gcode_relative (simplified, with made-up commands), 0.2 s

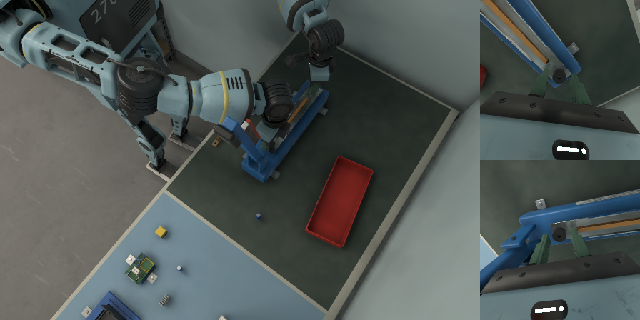R 579 -50 98, 0 -6 -100, 6 100 -6, 40. L 596 178 100, 0 -2 -100, -52 86 -1, 40. Base. Camera 773 -463 1055, -23 31 -92, 85 52 -4

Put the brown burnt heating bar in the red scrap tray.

T1 G91 G1 X-19.4 Y7.8 Z3.3 A-0.2 B-0.5 C0.0 S40.0
T2 G91 G1 X-21.1 Y-11.9 Z0.7 A-2.3 B3.6 C5.3 S40.0
